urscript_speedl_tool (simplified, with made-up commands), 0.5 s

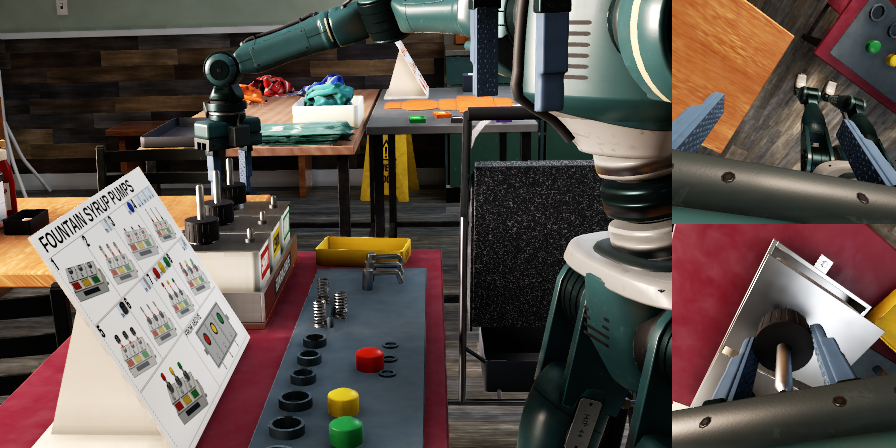R -195 349 1792, 0 100 0, 77 0 64, 50. L 142 89 842, 0 100 0, -26 0 96, 110. Base. Camera 499, -1 23 97, 100 3 0

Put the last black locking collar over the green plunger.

right: speedl(in_tool([0.000, -0.001, 0.001, 0.00, 0.00, 2.03]), a=5)
right: rq_move(161)
left: speedl(in_tool([0.000, 0.000, 0.000, 0.00, 0.00, 0.00]), a=5)
left: rq_move(0)
set_base([0.000, 0.000, 0.000])
